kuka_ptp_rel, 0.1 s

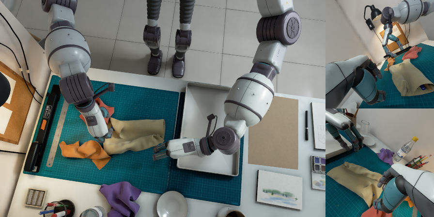R joints 49 27 -33 91 37 -84 19, 734 -164 104, -26 2 -96, 94 22 -25, 40, tips 22 28 153, 30 88 154, 6 88 154. L joints 59 29 -50 63 114 -49 -76, 810 77 81, 14 -47 -87, -33 81 -48, 41, tips 21 -28 153, 30 -88 154, 5 -89 154. Torso joints 530. Base. Camera 924 78 1038, -29 -3 -96, -14 99 1

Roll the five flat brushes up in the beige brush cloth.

R: GRIP(40.1)
L: PTP_REL {A1 0.56, A2 -2.04, A3 1.61, A4 -4.65, A5 2.30, A6 -4.57, A7 -5.19}
L: GRIP(40.7)
